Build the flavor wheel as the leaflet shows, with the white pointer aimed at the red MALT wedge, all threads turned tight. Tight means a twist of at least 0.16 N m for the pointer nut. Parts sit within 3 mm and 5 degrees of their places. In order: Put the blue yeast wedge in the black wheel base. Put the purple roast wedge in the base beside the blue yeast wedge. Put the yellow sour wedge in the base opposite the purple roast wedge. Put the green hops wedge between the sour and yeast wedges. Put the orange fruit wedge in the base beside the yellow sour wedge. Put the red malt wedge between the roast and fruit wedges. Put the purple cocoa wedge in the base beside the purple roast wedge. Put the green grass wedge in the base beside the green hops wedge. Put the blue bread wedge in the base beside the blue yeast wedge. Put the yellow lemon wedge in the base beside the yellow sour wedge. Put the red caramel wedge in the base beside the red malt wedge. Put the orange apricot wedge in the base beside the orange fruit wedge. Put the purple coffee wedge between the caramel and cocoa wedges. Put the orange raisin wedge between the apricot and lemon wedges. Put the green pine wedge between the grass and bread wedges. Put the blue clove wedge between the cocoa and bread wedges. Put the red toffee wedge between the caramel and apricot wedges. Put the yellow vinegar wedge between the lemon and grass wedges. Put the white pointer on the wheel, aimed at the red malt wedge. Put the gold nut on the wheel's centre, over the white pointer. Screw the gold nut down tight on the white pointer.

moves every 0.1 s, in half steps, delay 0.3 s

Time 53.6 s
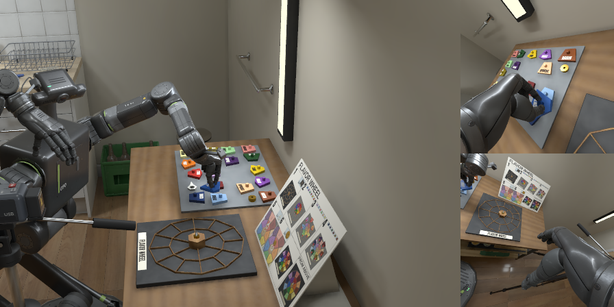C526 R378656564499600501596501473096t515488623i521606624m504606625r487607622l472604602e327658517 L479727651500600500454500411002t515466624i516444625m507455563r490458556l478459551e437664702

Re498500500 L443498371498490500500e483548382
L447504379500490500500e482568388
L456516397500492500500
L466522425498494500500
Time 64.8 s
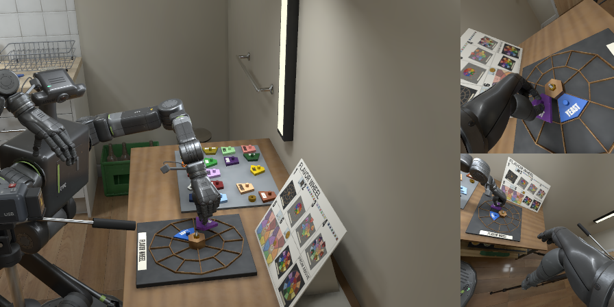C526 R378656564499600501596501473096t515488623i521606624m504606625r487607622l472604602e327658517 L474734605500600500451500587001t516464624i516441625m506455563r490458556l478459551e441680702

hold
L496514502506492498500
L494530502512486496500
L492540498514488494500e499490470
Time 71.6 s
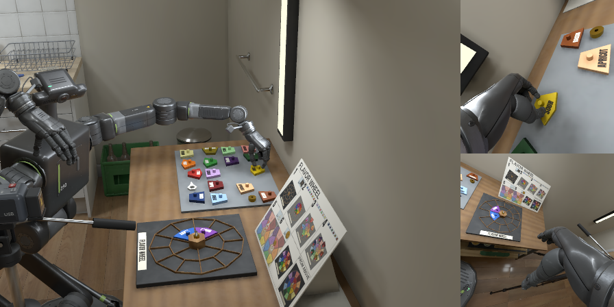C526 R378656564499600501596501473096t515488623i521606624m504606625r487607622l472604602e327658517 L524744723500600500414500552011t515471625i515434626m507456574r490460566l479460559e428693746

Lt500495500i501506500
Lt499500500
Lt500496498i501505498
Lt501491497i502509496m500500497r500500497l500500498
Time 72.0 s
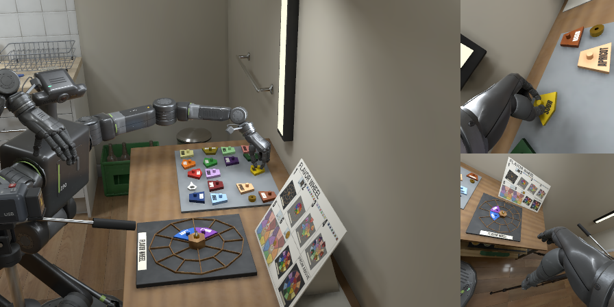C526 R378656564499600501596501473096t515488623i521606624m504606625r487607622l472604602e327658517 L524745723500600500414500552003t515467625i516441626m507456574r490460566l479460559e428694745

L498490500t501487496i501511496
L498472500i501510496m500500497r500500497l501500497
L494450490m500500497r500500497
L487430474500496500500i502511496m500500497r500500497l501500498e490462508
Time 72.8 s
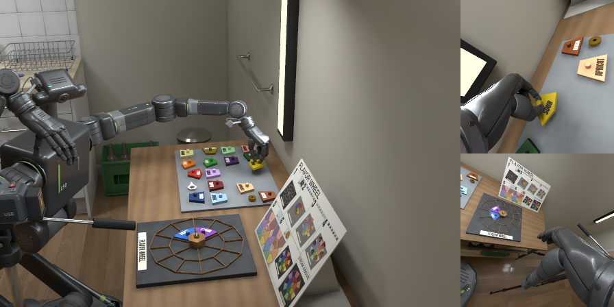C526 R378656564499600501596501473096t515488623i521606624m504606625r487607622l472604602e327658517 L523736720500600500413500550001t515465624i516443625m507456569r490460561l479460555e427690746

L445490373500474500500m500500497r500499498l500499498e506466486
L445496371500472500500
L445496371500472502500m500499498r499499499
L445496371500472502500
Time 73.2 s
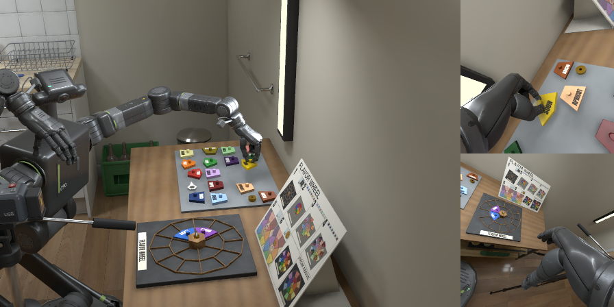C526 R378656564499600501596501473096t515488623i521606624m504606625r487607622l472604602e327658517 L514728699500600500407500536001t515465624i516442625m507456566r490459558l479460553e424683749

L445498371500472500500m500500499r500499499l500499499e537470431
L445496371498472500500e536468419
L445496371498472500500e536470407
L445498373500472500500e534472397
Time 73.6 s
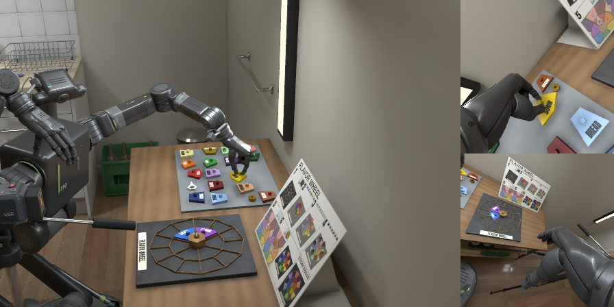C526 R378656564499600501596501473096t515488623i521606624m504606625r487607622l472604602e327658517 L502728670499600501401499516002t515465624i516442625m507455563r490458557l478459551e430675738

L445498373500472500500e531478383
L445496371500472500500e523478375
L445498371500474500500e517486370
L445496373500474500500e507488362
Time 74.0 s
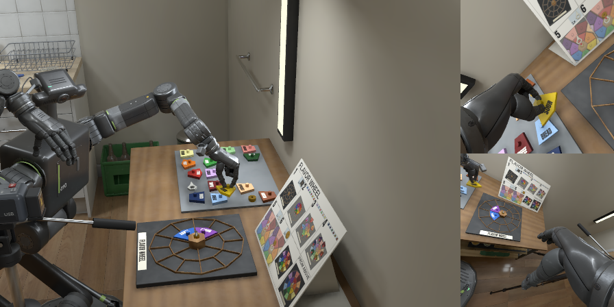C526 R378656564499600501596501473096t515488623i521606624m504606625r487607622l472604602e327658517 L492727649500600500400500499002t515465624i516442625m507455563r490458556l478458551e435671724

L443498373500472500500e497498358
L443498375500472500500e485500356
L445498375500474500500
L447496375500474500500e467532357
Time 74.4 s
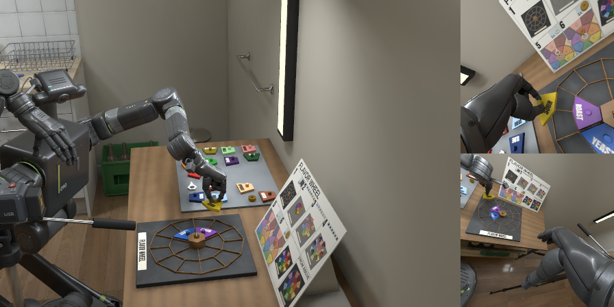C526 R378656564499600501596501473096t515488623i521606624m504606625r487607622l472604602e327658517 L480727620499600500402500478002t515465624i516442625m507455563r490458556l478458551e438668691

L447498379498474500500e463558359
L450500387498476500500e453572365
L458508411500480500500
L473522443500486498500
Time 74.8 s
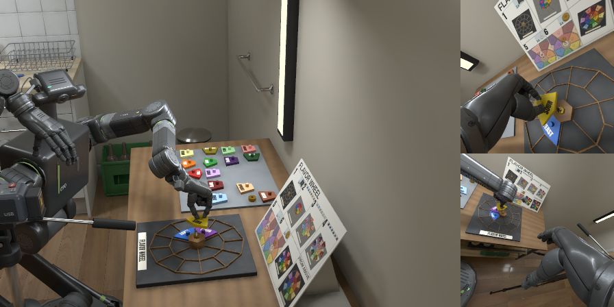C526 R378656564499600501596501473096t515488623i521606624m504606625r487607622l472604602e327658517 L471727598499600501407499463002t515465624i516442625m507455563r490458556l478458551e434670670

L487530472
L496530492
L498522500
hold
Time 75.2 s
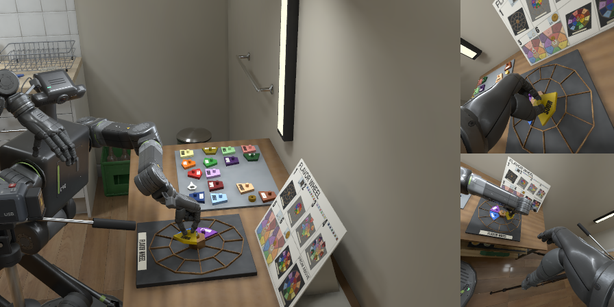C526 R378656563499600501596501473096t515488623i521606624m504606625r487607622l472604602e327658518 L464730581499600501412500452002t515465624i516442625m507455563r490458556l478458551e425681648

hold
hold
hold
hold
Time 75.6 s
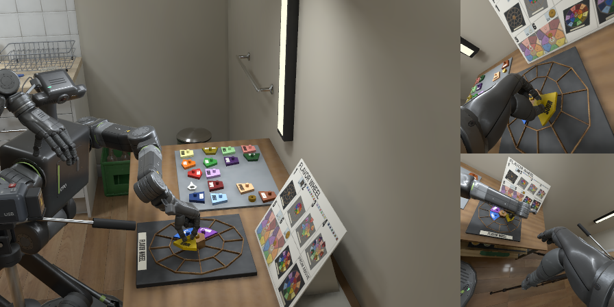C526 R378656564499600501596501473096t515488623i521606624m504606625r487607622l472604602e327658518 L464734581500600500413500452002t515465624i516442625m507455563r490458556l478458551e424684646

hold
L500498506
L500498508
Lt503489496r499499500
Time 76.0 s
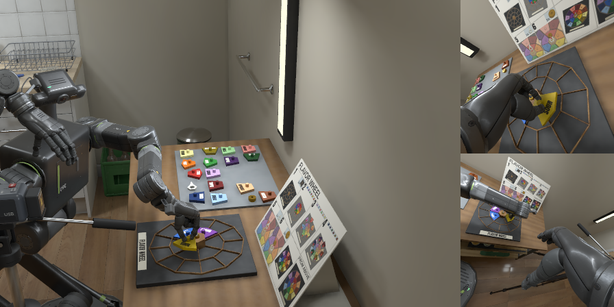C526 R378656564499600501596501473096t515488623i521606624m504606625r487607622l472604602e327658518 L464734581500600500412500452002t515465624i516442625m507455563r490458556l478458551e424684646

hold
hold
hold
L500514500494500502500
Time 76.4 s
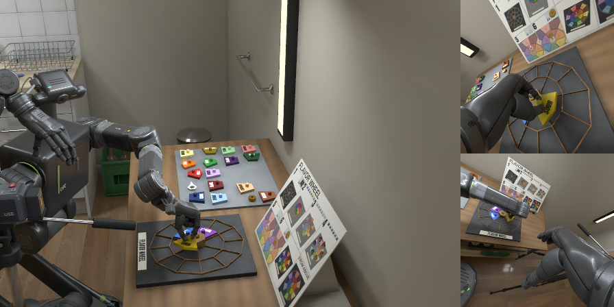C526 R378656564499600501596501473096t515488623i521606624m504606625r487607622l472604602e327658518 L464734581500600500412500452002t516465624i516442625m507455563r490457556l478458551e425684647

L502528500488502504500
L504538502486502506500
L502532506488502504500t500489497
L500522510492502502500
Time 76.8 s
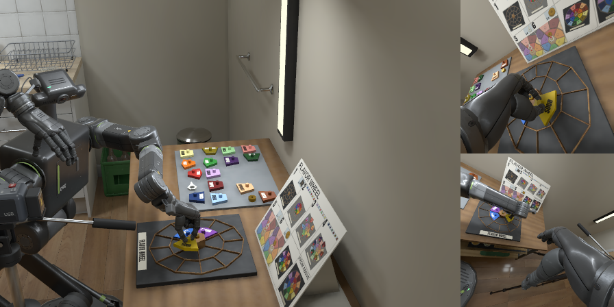C526 R378656564499600501596501473096t515488623i521606624m504606625r487607622l472604602e327658518 L464736581499600498412498452002t517465624i516442625m507455563r489457556l478458551e425684647

L500510510498500500500t500492498i501508498
L500506504508500498500t500497499i500503499
L496508496518500494500t501500500i500499500e473518461
L496506496516500494500t501501500
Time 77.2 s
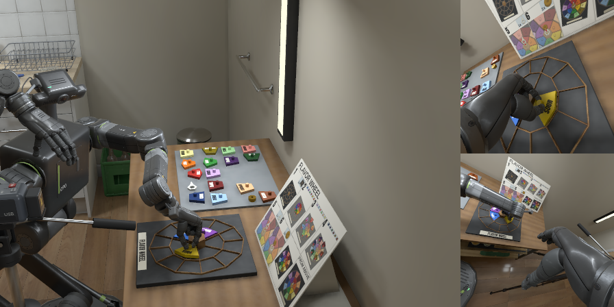C526 R378656564499600501596501473096t515488623i521606624m504606625r487607622l472604602e327658518 L465742582496600491412493453002t516465624i516442625m507455563r489457556l478458551e429688652

Lt501502500i500498500
Lt500503500i500498500
hold
Lt500500499i500498500m500500502r500501501l500501501
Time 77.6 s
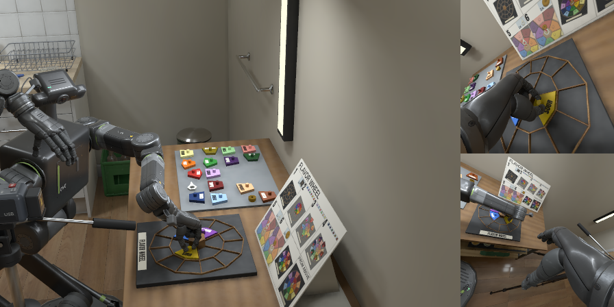C526 R378656563499600501596501473096t515488623i521606624m504606625r487607622l472604602e327658518 L464744581499600500412499453004t517467624i516440626m507455563r489457556l478458551e426691648

L498490502t500499500
L498474502
L498454506t499505501i499495500m500500502r500501504l500500503
L500438512500504500500t499507500i499494500m499501506l501501503
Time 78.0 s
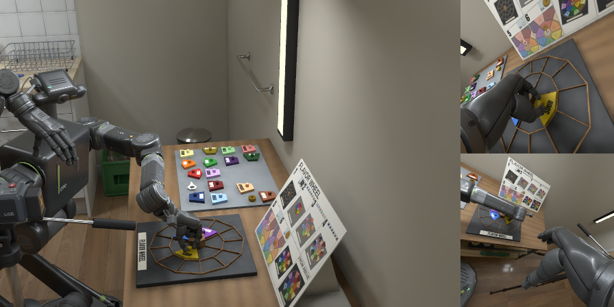C526 R378656564499600501596501473096t515488623i521606624m504606625r487607622l472604602e327658518 L465744581499600500412499453007t517469624i516438626m507455564r490458557l478459551e426691647

L503440534500512500500m499501506l501502504
L503454568500522500500t499503500m500499504r500500502l501502503
L506476604500534500500i500499500m500500502r500500502l501501503e567472637
L507488630498542500500m500500503r500500502e566480667
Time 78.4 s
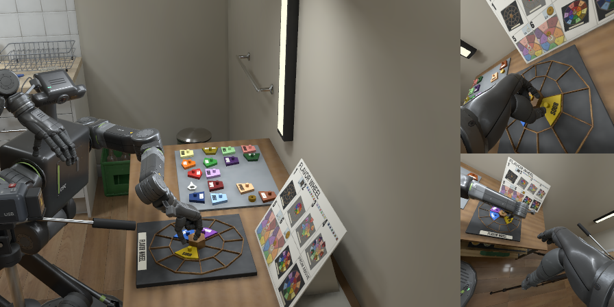C526 R378656564499600501596501473096t515488623i521606624m504606625r487607622l472604602e327658518 L465733583500600500410500456015t516474624i515432626m506456570r490459561l478461555e428685651

L507496642500546500500m500501503r500500502e550486679
L505500642500548502500m500500502r500500502l500500501e532500681
L505500642500550502500r500500502l500500501e512504682
L505498642500548502500e492508682
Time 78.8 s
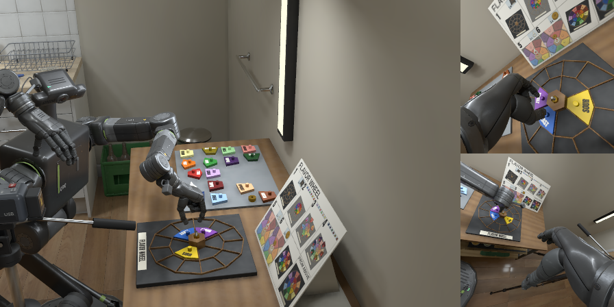C526 R378656564499600501596501473096t515488623i521606624m504606625r487607622l472604602e327658518 L466731603500600499403500476017t515475625i515431626m506456573r490459563l479462558e438681672

L507496644500548500500r500501501l500499501e472512683
L507498642500548500500e454520673
L507500644500548502500e434522671
L507500642500548502500e417524660
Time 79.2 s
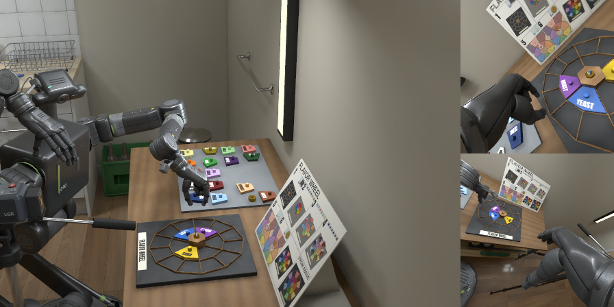C526 R378656564499600501596501473096t515488623i521606624m504606625r487607622l472604602e327658517 L468731630500600500400500509017t515475625i515431626m506456574r490459565l479462559e441682708

L507498644500548500500e405522642
L505500642500548500500
L507498642500548500500
L507500642500550500500
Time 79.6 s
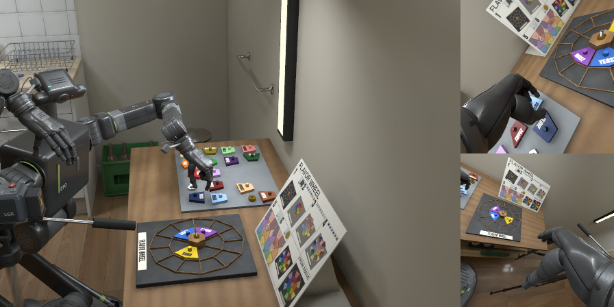C526 R378656564499600501596501473096t515488623i521606624m504606625r487607622l472604602e327658517 L470731661500600500410500544017t515475625i515431626m506456574r490460566l478461560e425687749

L507500642500550500500
L507500640500550500500
L509498642502550500500
L509498638502550500500
